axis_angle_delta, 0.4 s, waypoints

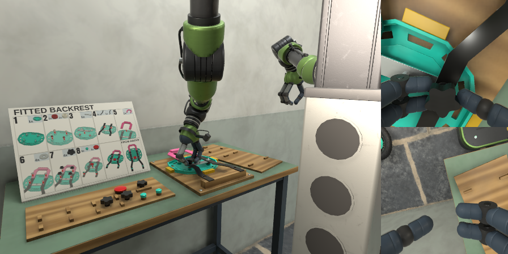R 307 -426 251, 0 0 -100, 15 99 0, 23, tips 0 -20 129, 12 20 131, -12 20 131. L 436 10 40, -1 -1 -100, -31 95 0, 25, tips 0 21 129, 12 -21 130, -12 -21 130. Base. Camera -286 511 355, 80 -56 -19, -57 -82 0

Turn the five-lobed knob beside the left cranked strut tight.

right position: 0.0 0.0 0.0; rotation: -0.54 -0.84 0.01 0.1; gripper: 2.3; thumb: 0.0 0.0 0.0; index: 0.0 -0.1 0.0; middle: 0.0 -0.1 0.0
left position: 0.2 0.0 0.1; rotation: 0.00 -0.01 -1.00 62.7; gripper: 1.1; thumb: 0.0 -0.9 -0.4; index: 0.0 0.7 -0.3; middle: 0.0 0.8 -0.4
base: 0.0 0.0 0.0
